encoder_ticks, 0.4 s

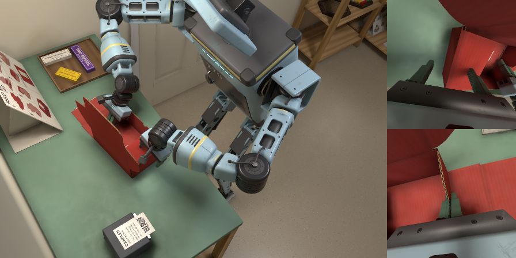R joints 113 43 -110 116 -132 64 -99, 523 -177 844, 48 5 -88, 9 -100 0, 2. L joints 113 30 -94 102 -90 71 -102, 488 57 908, 3 -25 -97, 11 -96 26, 82. Torso joints 417. Base. Camera 934 648 2128, -43 -39 -81, -77 62 11
3332,2540,801,3369,549,2779,927,2,3331,2391,983,3214,1021,2858,890,82,417,0,0,2048

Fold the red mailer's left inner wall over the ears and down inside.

3318,2537,796,3367,516,2774,948,0,3325,2334,953,3195,951,2851,946,68,416,0,0,2048
